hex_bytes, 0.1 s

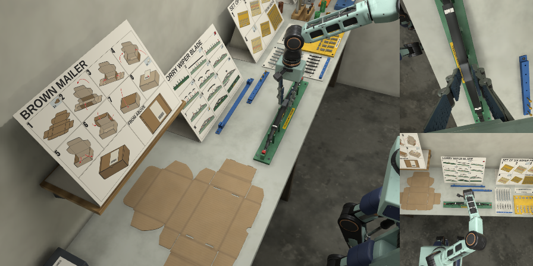R 273 974 1062, 0 100 0, -89 0 46, 25. Base. Camera 1926, -5 73 68, 100 7 0

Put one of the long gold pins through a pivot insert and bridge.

8007FF7BF800800800D0C800800800
